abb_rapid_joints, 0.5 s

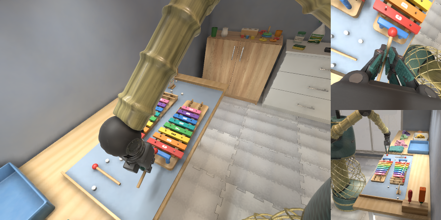R joints 126 -4 49 106 -64 -61 -22, 606 129 117, 9 -28 -96, -95 -32 0, 9. Torso joints 593. Base. Camera 371 293 581, 50 -58 -64, -78 -62 -5
MoveAbsJ [125.6,-4.5,48.9,105.7,-63.8,-60.9,-21.6], vmax, fine, tool0;
g_MoveTo 9.1;
Set_torso [592.6];
Set_base [0.0,0.0,0.0];

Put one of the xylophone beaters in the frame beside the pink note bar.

MoveAbsJ [129.0,10.8,41.7,118.6,-80.0,-53.7,-43.1], vmax, fine, tool0;
g_MoveTo 7.2;
Set_torso [591.8];
